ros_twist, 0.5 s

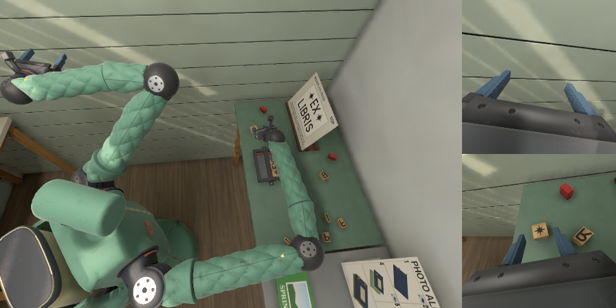R 892 48 944, 28 71 -65, 93 -37 0, 56. L 241 670 1345, 67 74 -7, 73 -67 -10, 110. Base. Camera 298 -349 1947, 32 33 -89, 76 -65 4

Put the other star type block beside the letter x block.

right_twist: {linear: {x: 0.016, y: 0.054, z: -0.045}, angular: {x: 0.00, y: -0.01, z: 0.06}}
right_gripper: {position: 0.056}
left_twist: {linear: {x: 0.000, y: 0.002, z: -0.001}, angular: {x: 0.00, y: 0.00, z: 0.00}}
left_gripper: {position: 0.110}
cmd_vel: {linear: {x: 0.000, y: 0.000}, angular: {z: 0.000}}
